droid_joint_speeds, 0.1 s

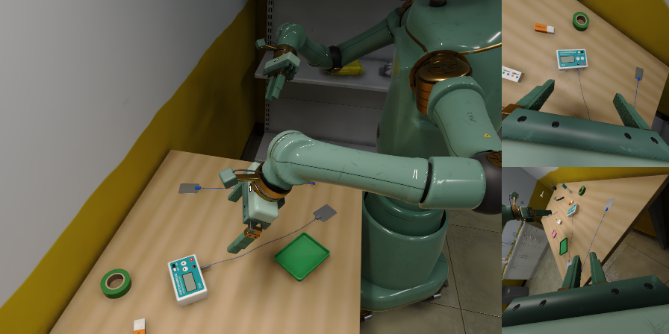R joints 59 12 -45 105 -134 82 -2, 487 99 185, 9 86 -51, 72 -41 -56, 17. L joints 85 99 -73 103 -111 70 4, 470 567 167, 51 3 -86, 26 -96 12, 110. Torso joints 255. Camera 323 1015 720, 18 -73 -66, -97 -24 -1

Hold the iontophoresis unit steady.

[-0.19, -0.31, -0.10, -0.29, -0.49, -0.27, 0.54, 0.84, -0.13, -0.71, 0.01, -0.82, -0.50, 0.34, 0.22, 0.00, 0.001]
